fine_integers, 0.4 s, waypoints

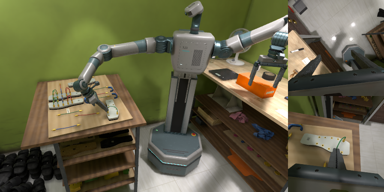R 471 -572 70, -29 50 -82, 88 48 -1, 3. L 472 381 370, 0 0 -100, 0 -100 0, 128. Base. Camera 1527 -204 833, -86 -9 -51, -12 99 4
47108,-57191,7016,-13138,-22169,-4039,271,47210,38050,37037,-31416,-15,21,12800,0,0,0

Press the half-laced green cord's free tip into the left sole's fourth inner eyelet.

47110,-57115,4504,-13076,-22023,-4076,35,47160,38161,37014,-31421,-17,10,12800,-1,-15,1
